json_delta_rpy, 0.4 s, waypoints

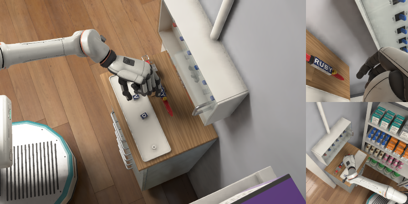R 737 41 144, 14 -51 -85, 97 -11 23, 57, tips 21 12 177, 22 120 178, 9 62 106, -14 57 94, -31 56 84. Base. Camera 652 -423 1361, 9 33 -94, 99 -16 4

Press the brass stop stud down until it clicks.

{"arm": {"position": {"x": -32.4, "y": -15.4, "z": 9.6}, "rotation": {"roll": -15.0, "pitch": 10.7, "yaw": -2.8}, "thumb": {"thumb_x": 0.1, "thumb_y": 0.3, "thumb_z": 0.0}, "index": {"index_x": 0.0, "index_y": 0.4, "index_z": 0.0}, "ring": {"ring_x": -0.1, "ring_y": 0.5, "ring_z": -0.8}, "little": {"little_x": 0.3, "little_y": 0.0, "little_z": 0.1}}, "base": {"forward": 0.1, "left": -0.2, "turn_left": 0.0}}
